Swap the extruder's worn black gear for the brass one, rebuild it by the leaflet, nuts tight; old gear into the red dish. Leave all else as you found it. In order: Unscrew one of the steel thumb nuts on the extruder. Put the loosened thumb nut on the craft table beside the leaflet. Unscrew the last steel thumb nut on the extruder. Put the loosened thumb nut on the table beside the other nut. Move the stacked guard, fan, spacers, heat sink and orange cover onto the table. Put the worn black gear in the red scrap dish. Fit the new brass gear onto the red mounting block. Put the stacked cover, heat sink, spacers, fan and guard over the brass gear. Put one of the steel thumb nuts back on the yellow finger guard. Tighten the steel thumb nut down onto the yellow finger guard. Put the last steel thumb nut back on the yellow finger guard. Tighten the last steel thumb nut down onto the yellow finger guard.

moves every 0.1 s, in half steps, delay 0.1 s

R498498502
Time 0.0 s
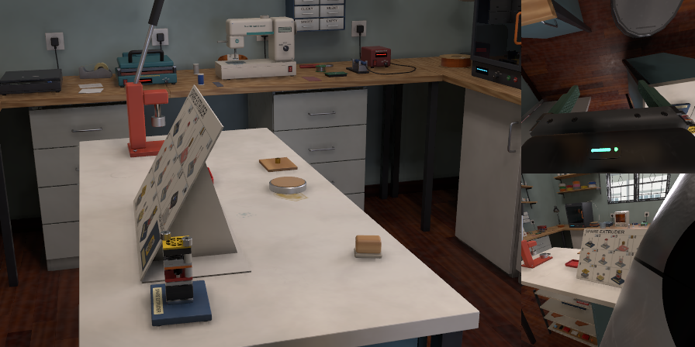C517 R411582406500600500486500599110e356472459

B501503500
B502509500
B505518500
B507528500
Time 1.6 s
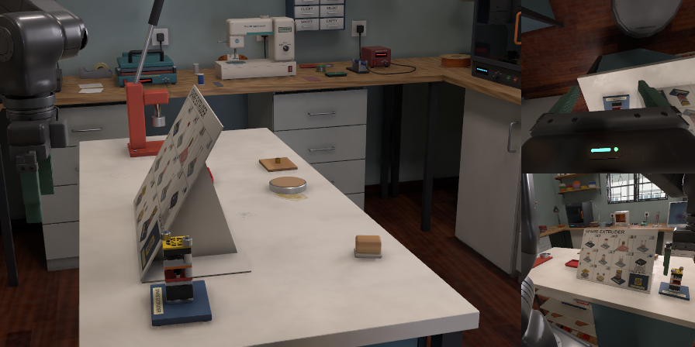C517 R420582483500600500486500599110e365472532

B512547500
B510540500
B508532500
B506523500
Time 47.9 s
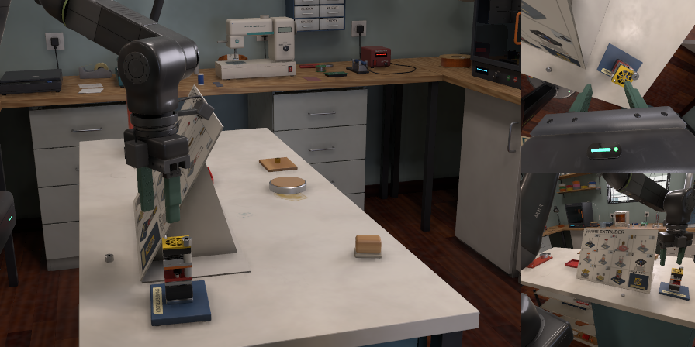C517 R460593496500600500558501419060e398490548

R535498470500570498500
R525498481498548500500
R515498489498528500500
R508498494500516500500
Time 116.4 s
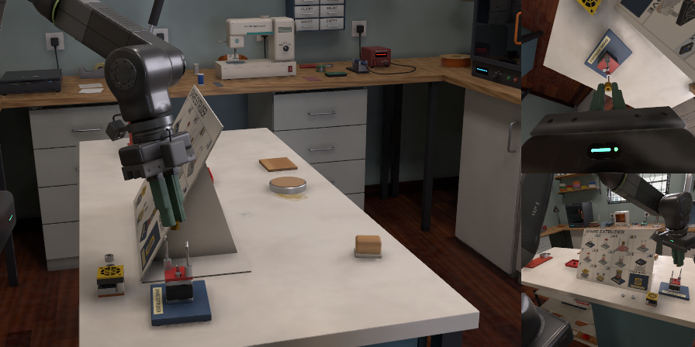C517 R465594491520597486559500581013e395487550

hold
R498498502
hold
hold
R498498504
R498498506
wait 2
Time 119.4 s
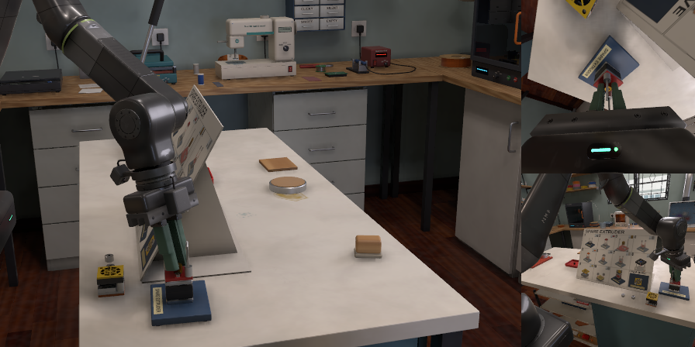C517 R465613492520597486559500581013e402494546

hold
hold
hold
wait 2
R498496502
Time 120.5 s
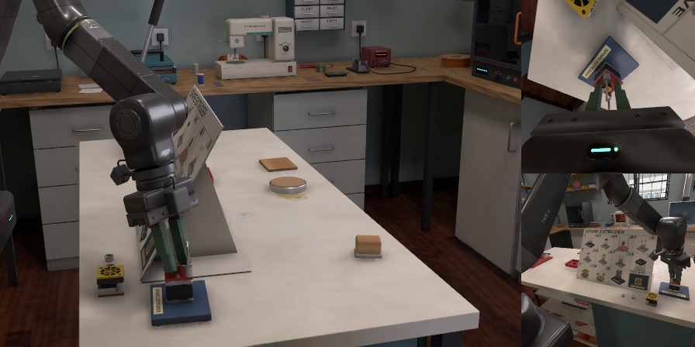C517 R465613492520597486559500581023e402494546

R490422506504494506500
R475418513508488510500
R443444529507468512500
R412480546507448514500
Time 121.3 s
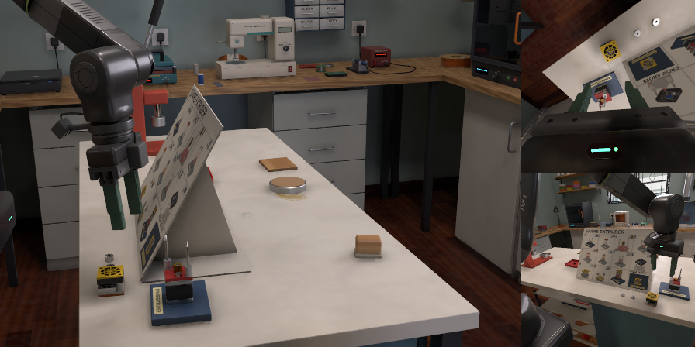C517 R443597503508600498515500599062e385480553

R473572513501464512500
R490552506500480506500
R496530502500492502500
R498516502500496500500
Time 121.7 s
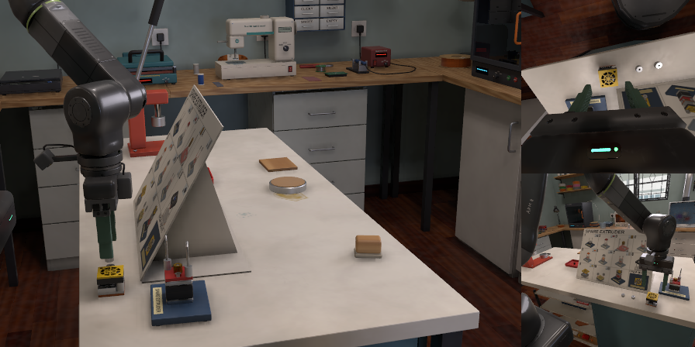C517 R436612507500600500487500599062e391484550

hold
hold
hold
R498516502500500500491
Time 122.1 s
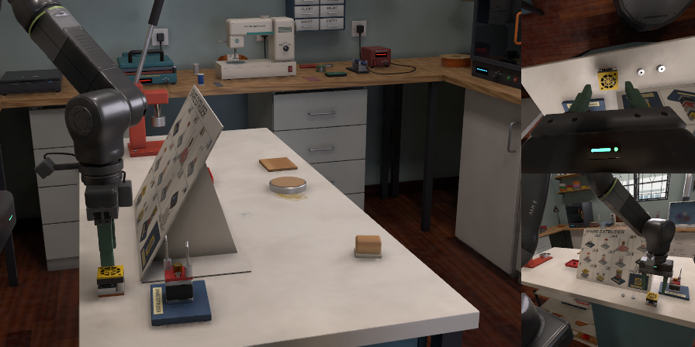C517 R436614507500600500485499599062e392486549

R500536502
R500546502
R498548504
R498542502
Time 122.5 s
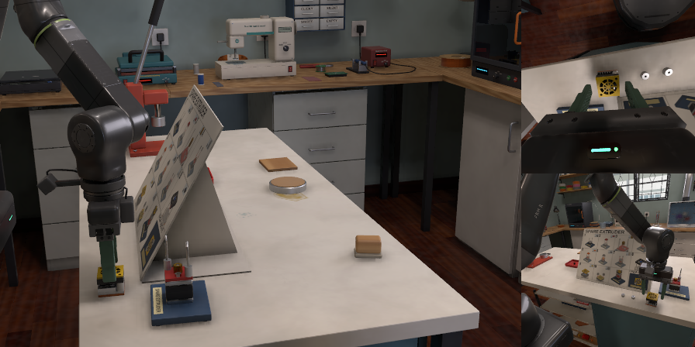C517 R436622507500600501485499599062e396489547

R498532502
R498520502
R498510502
R498502502
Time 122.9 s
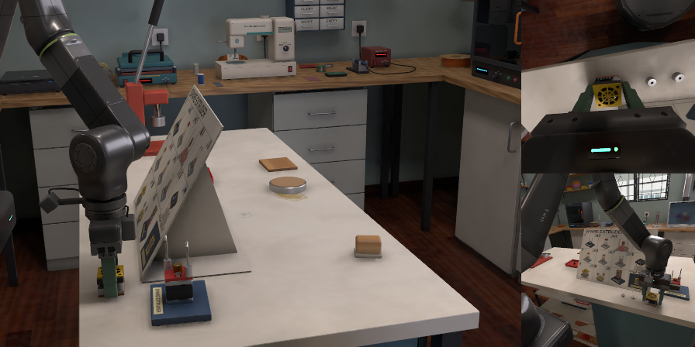C517 R436629507500600501485499599053e401493545

R498500502
R498500502498500500482
hold
hold
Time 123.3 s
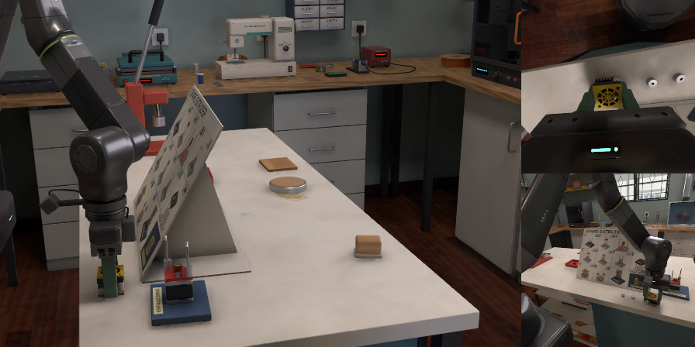C517 R436629507500600500485500599041e401493545

R500498500
hold
R498498500500500500490
R498498502
R498498502
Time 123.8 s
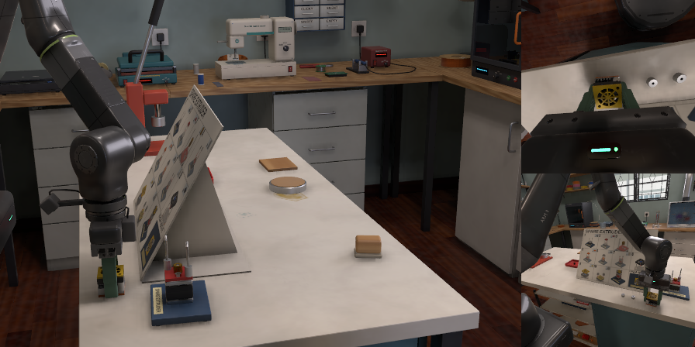C517 R436629507499600500485500599041e401493545

hold
R498496502
R498482502
R498462502
R498442502
R498426500
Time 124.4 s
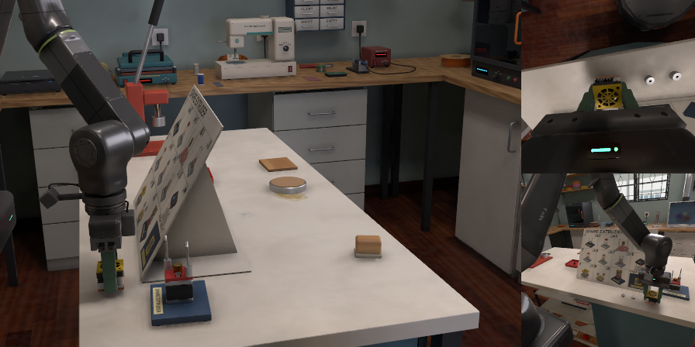C517 R436625507500600500485500599041e399491546

R498416500
R500412500
R504412498
R514418495
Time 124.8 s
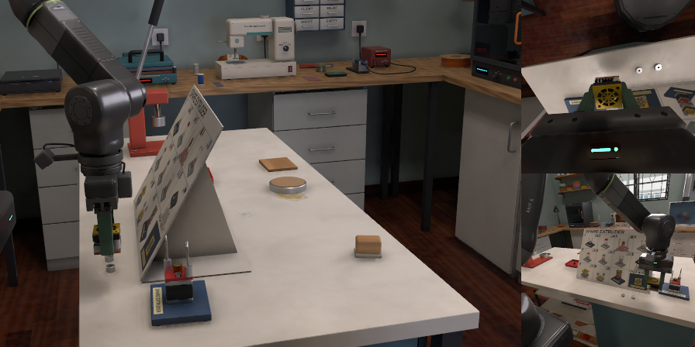C517 R436608507500600500485500599041e389483552

R537444482
R561470471
R574490464
R576496462
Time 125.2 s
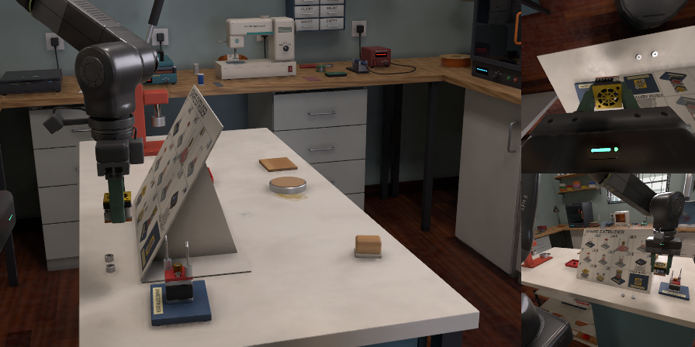C517 R444595503499600500485500599041e388482552

R574498464
R568500467500498498500
R551504476
R533508484
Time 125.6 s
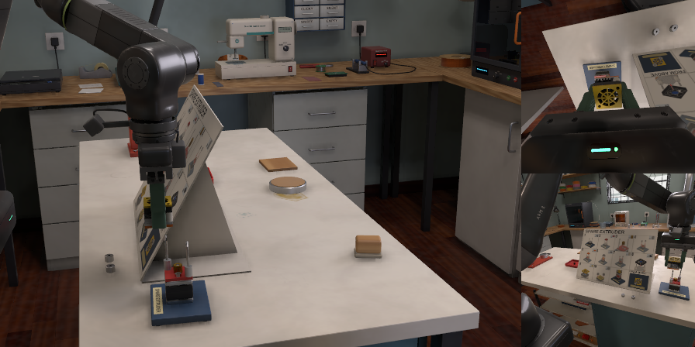C517 R460595494499600500485499599041e399491547

R516508493
R504508498
hold
R498500502
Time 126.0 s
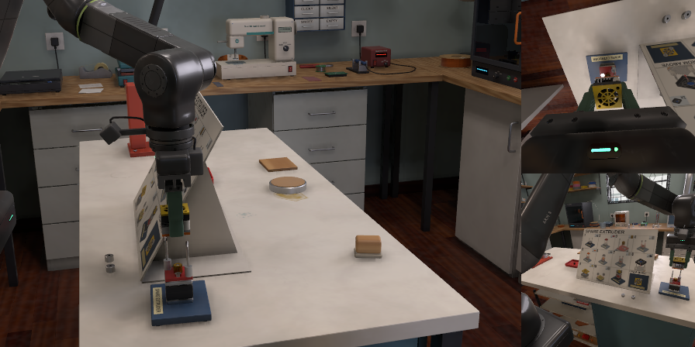C517 R465597492500600500484500599041e403495545

hold
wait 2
R498504502
R498510502
R500512502500502500500
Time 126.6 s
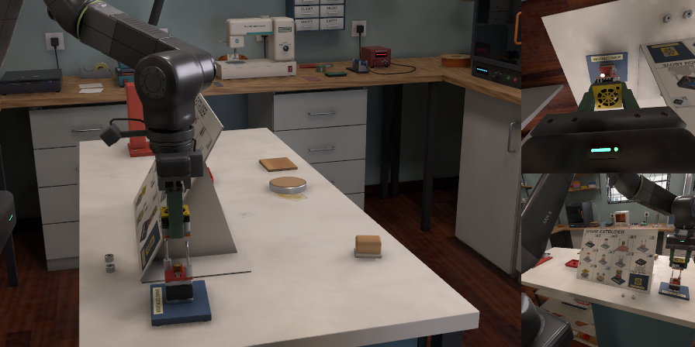C517 R465598492500600500484500599041e403495544

R500510502
R498508502
R498506502
hold
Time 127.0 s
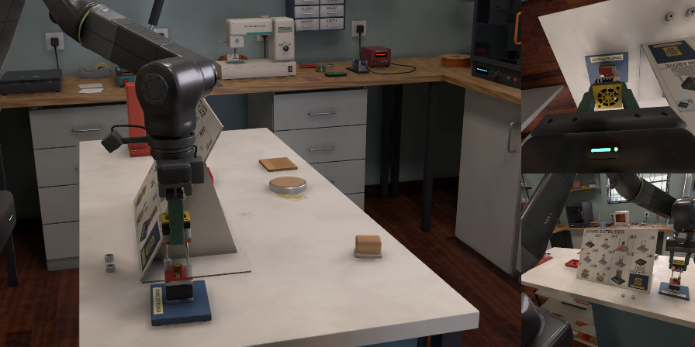C517 R466600492500600500485500599041e404496544

hold
hold
R498508502
R498520502
R498528500
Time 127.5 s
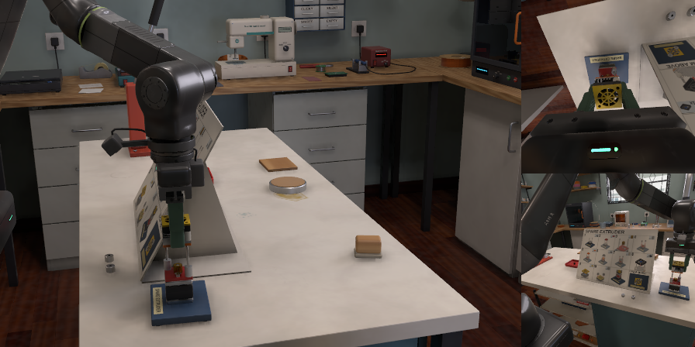C517 R466602492500600500485500599041e405497544

R498528502
R498522502
R498518502
R498512502
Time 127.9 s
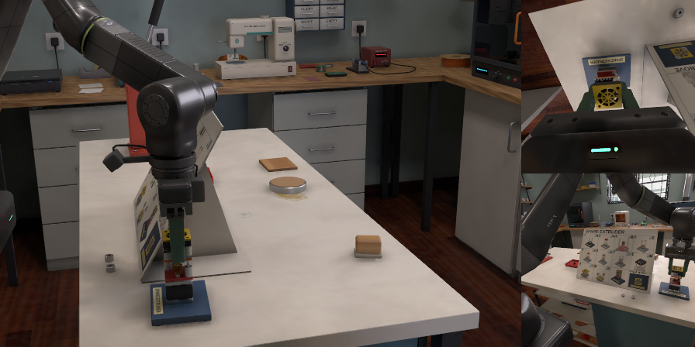C517 R466608492500600500485499599041e407499543

R498508502
hold
hold
R498498502500500500513
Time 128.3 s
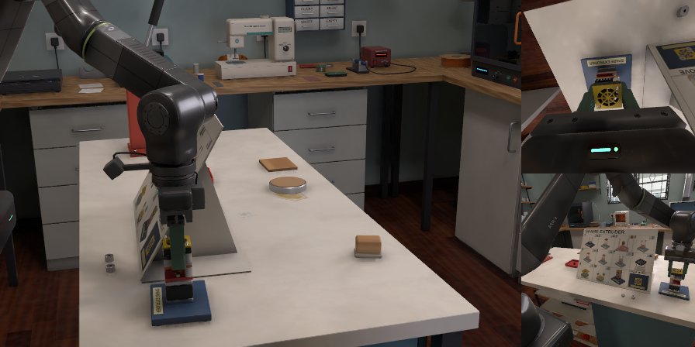C517 R466610492500600500485500599041e407500542

hold
hold
hold
hold
hold
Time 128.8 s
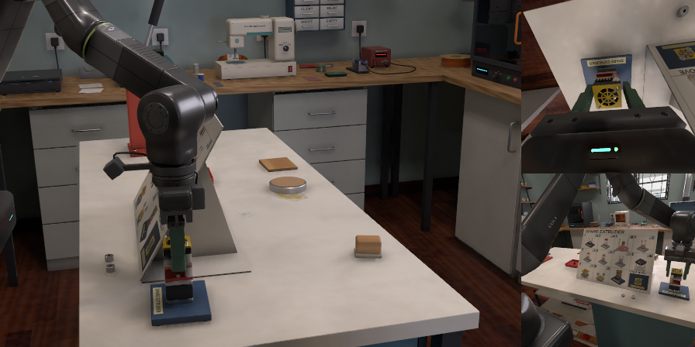C517 R466610492500600500485499599054e407500542

R498474500
R498450502498500500490
R487432513
R473430527
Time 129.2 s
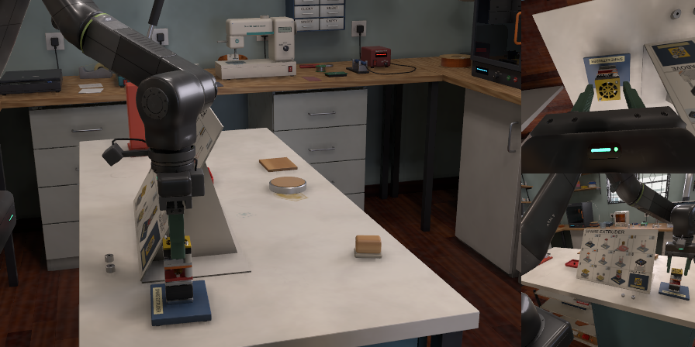C517 R465603492500600500485500599054e406498543

R452450548
R433482567
R424496574
R422498576
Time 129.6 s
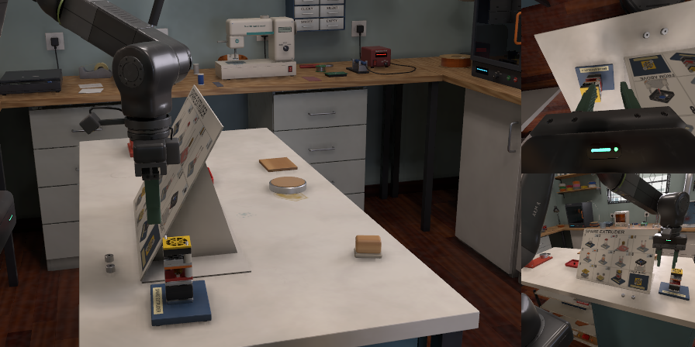C517 R454595503500600499485500599044e395487551

R422498576502500500500
R424504574
R431526569
R443552557
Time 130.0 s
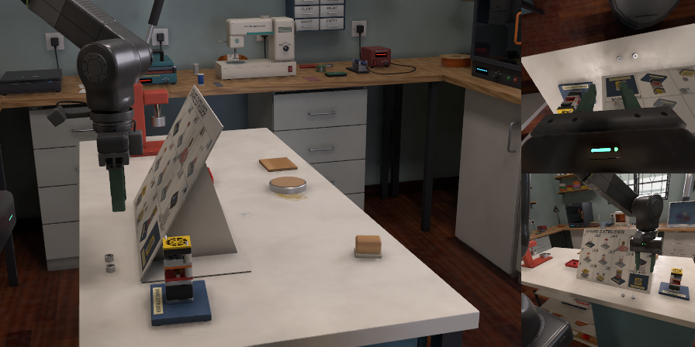C517 R438596520500600500485500599044e383477560

R466576534
R485586513
R496572502
R498548500
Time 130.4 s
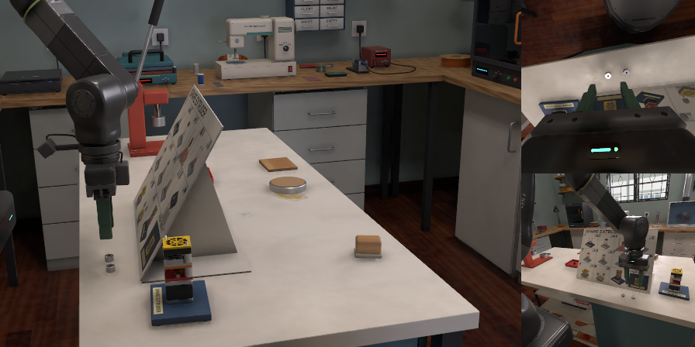C517 R431613526499600500485500599044e387479561

R498526502
R498512502
R500504502
hold
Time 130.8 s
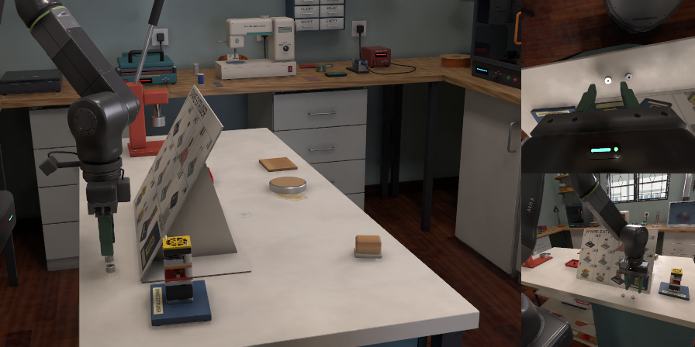C517 R431619526500600500485500599044e392483559

hold
R498498500
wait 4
R498500500
hold
hold
hold
R498516502500500500481
R500536502
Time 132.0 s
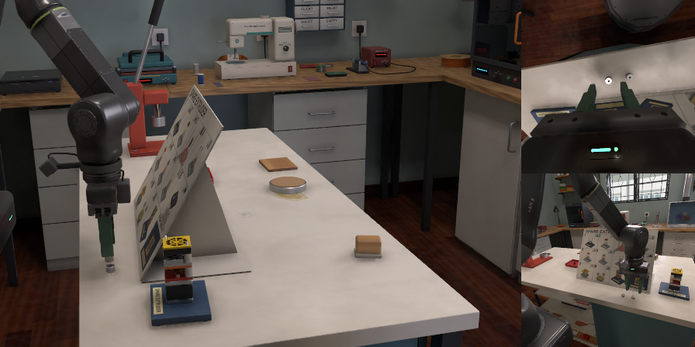C517 R431619525500600500485500599044e393483558

R500540502
R500532502
R498522502
R498514502
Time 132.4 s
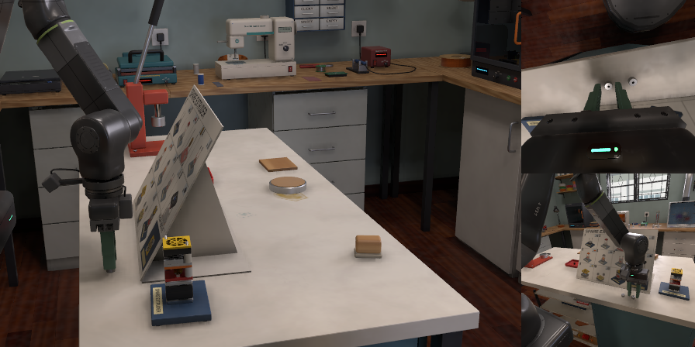C517 R432627526499600500485499599025e398487556

hold
R498500502
R498498502500500498475
hold
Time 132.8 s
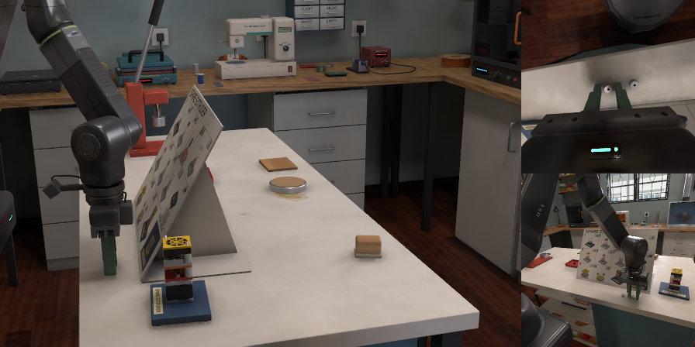C517 R432629526499600500485499599025e400489556

hold
hold
hold
hold
